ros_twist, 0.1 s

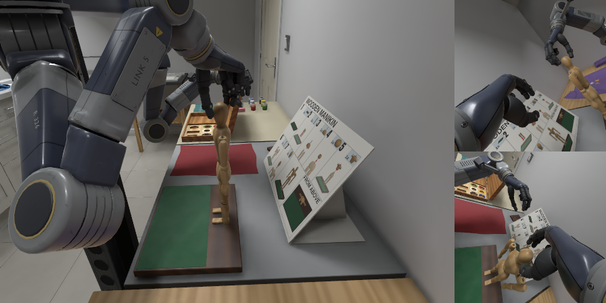R 362 -79 338, 5 13 -99, 43 89 13, 53, tips 15 13 125, 24 80 126, 7 81 126, -10 40 64, -22 40 58. L 375 144 298, 49 -59 -64, -41 49 -77, 35, tips 14 -22 124, 23 -71 125, 6 -72 125, -10 -41 66, -21 -39 60. Base. Camera 485 -583 491, -19 87 -46, 98 20 -3

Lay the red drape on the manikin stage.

right_twist: {linear: {x: -0.002, y: -0.016, z: 0.110}, angular: {x: 0.00, y: 0.00, z: 0.00}}
right_gripper: {position: 0.053}
right_thumb: {thumb_x: 0.000, thumb_y: 0.000, thumb_z: 0.000}
right_index: {index_x: 0.000, index_y: 0.000, index_z: 0.000}
right_middle: {middle_x: 0.000, middle_y: 0.000, middle_z: 0.000}
right_ring: {ring_x: 0.000, ring_y: 0.000, ring_z: 0.000}
right_little: {little_x: 0.000, little_y: 0.000, little_z: 0.000}
left_twist: {linear: {x: 0.000, y: 0.000, z: 0.000}, angular: {x: 0.00, y: 0.00, z: 0.00}}
left_gripper: {position: 0.034}
left_thumb: {thumb_x: 0.000, thumb_y: 0.000, thumb_z: 0.000}
left_index: {index_x: 0.000, index_y: 0.000, index_z: 0.000}
left_middle: {middle_x: 0.000, middle_y: 0.000, middle_z: 0.000}
left_ring: {ring_x: 0.000, ring_y: 0.000, ring_z: 0.000}
left_little: {little_x: 0.000, little_y: 0.000, little_z: 0.000}
cmd_vel: {linear: {x: 0.000, y: 0.000}, angular: {z: 0.00}}
